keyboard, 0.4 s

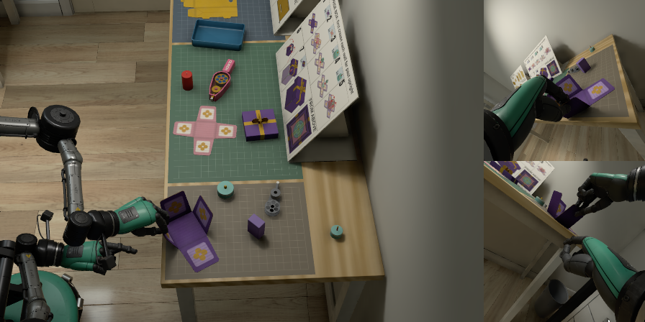R -311 1416 691, 58 81 1, 81 -58 -1, 0, tips 33 78 95, 29 110 122, 5 40 64, -10 38 59, -22 38 55. L -182 1286 717, 37 90 21, -79 43 -44, 0, tips 15 -41 124, 23 -51 125, 7 -51 125, -9 -40 63, -21 -39 56. Base. Camera 2154, 1 81 58, 100 -1 0

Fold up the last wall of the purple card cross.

R> a1 w1 L> a1 r1 w2 e1 thumb -2 4 4 index 0 -2 1 middle 0 -1 2 ring 0 0 -3 little -1 0 -2
